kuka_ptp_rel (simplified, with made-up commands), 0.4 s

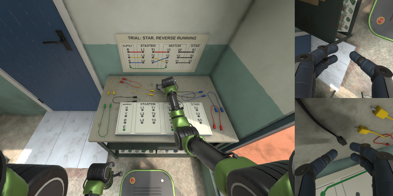R joints -9 29 72 -23 -67 -77, 773 -107 828, 54 41 -74, -30 91 29, 23, tips 0 -21 146, 12 20 146, -12 19 146. L joints -2 -48 130 3 -95 11, 192 222 697, 43 7 -90, -89 -16 -44, 22, tips 0 20 146, 12 -19 146, -12 -19 147. Torso joints 553. Base. Head 0 53. Camera 106 0 1551, 60 0 -80, 0 -100 0

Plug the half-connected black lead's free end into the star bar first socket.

R: PTP_REL {A1 -0.32, A2 1.64, A3 -6.22, A4 -0.81, A5 4.07, A6 2.41}
R: GRIP(23.4)
L: GRIP(21.9)
